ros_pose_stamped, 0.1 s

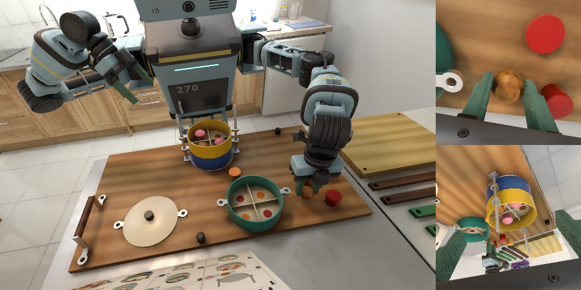R 352 -184 1139, 16 50 -85, -95 30 0, 110. L 663 238 919, 0 -1 -100, 10 100 -1, 37. Base. Camera 973 -30 1410, -75 8 -66, 16 98 -7
right_pose: {position: {x: 0.3517, y: -0.1837, z: 1.1386}, orientation: {x: -0.568, y: 0.777, z: 0.159, w: 0.219}}
right_gripper: {position: 0.1099}
left_pose: {position: {x: 0.6628, y: 0.2382, z: 0.9187}, orientation: {x: 0.049, y: 0.999, z: -0.003, w: 0.001}}
left_gripper: {position: 0.0366}
base: {forward: 0.0000, left: 0.0000, turn_left: 0.000}

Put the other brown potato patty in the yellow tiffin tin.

right_pose: {position: {x: 0.3516, y: -0.1836, z: 1.1388}, orientation: {x: -0.568, y: 0.777, z: 0.159, w: 0.219}}
left_pose: {position: {x: 0.6461, y: 0.2202, z: 0.9490}, orientation: {x: 0.078, y: 0.997, z: -0.001, w: 0.000}}
left_gripper: {position: 0.0360}
base: {forward: 0.0001, left: 0.0000, turn_left: 0.000}
